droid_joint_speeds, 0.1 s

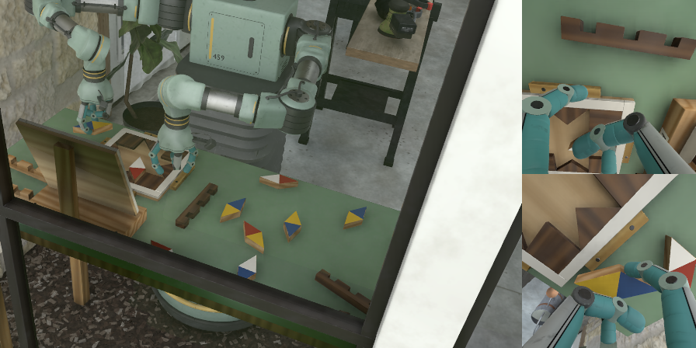R joints 101 65 -107 130 -120 99 -68, 352 -303 68, -1 -1 -100, 19 -98 0, 42, tips 0 28 102, 26 15 147, -26 14 147. L joints 84 10 -84 89 -134 117 71, 474 -19 70, 0 0 -100, 86 51 0, 54, tips 0 -29 102, 33 -19 147, -33 -19 146. Torso joints 307. Base. Camera 1637 435 989, -80 -16 -58, -27 95 12

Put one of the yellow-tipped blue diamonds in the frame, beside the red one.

[-0.10, -0.80, 0.06, -0.47, 0.12, -0.09, -0.47, 0.81, 0.000, 0.000, 0.000, 0.000, 0.000, 0.000, 0.000, 0.000, 0.000, 0.09, 0.68, -0.14, 0.21, 0.27, -0.23, -1.03, 0.62, 0.000, 0.000, 0.000, 0.000, 0.000, 0.000, 0.000, 0.000, 0.000, 0.001, 0.000, 0.000, 0.00]
